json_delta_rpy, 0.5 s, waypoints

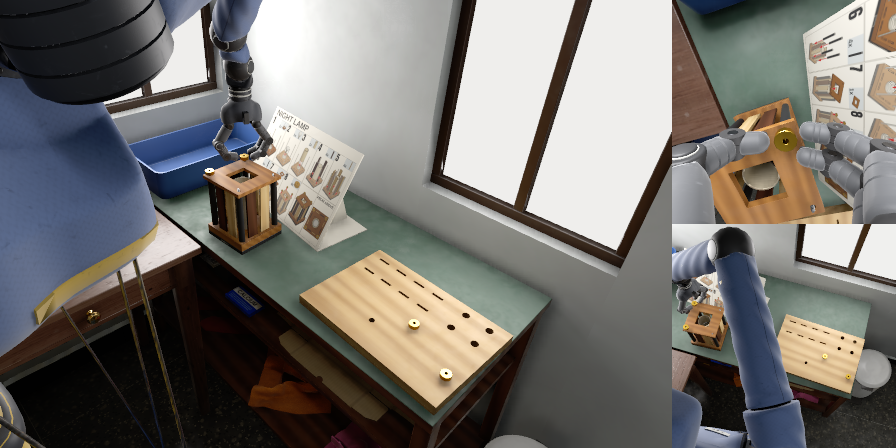R 742 229 966, -1 0 -100, 87 -50 -1, 30, tips 0 -27 158, 15 26 160, -15 25 160. Camera -178 -670 1611, 70 44 -56, 56 -83 5

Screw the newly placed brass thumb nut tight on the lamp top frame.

{"arm": {"position": {"x": 1.0, "y": 0.1, "z": -2.2}, "rotation": {"roll": 0.0, "pitch": 0.1, "yaw": -0.5}, "grip": 0.11, "thumb": {"thumb_x": 0.0, "thumb_y": 6.5, "thumb_z": 0.0}, "index": {"index_x": 0.0, "index_y": -6.4, "index_z": 0.0}, "middle": {"middle_x": 0.0, "middle_y": -7.8, "middle_z": 0.0}}}
